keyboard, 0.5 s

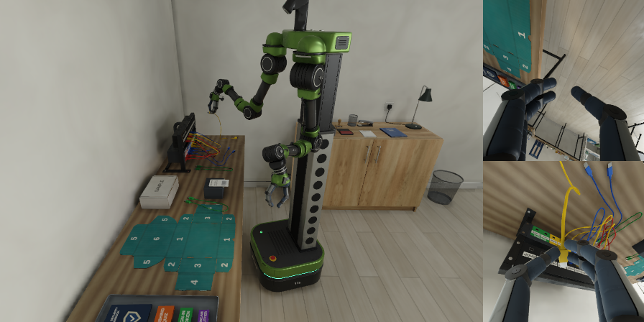R -240 622 2028, -24 94 -24, 64 -3 -77, 7, tips 0 -13 145, 12 10 146, -12 12 147. L 150 745 995, -24 88 -41, 93 33 16, 22, tips 0 20 146, 12 -19 147, -12 -19 147. Base. Camera 1706, 0 46 89, 100 1 0

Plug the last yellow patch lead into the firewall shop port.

R> a19 f93 s35 k1 e16 l8 x7 L> x1
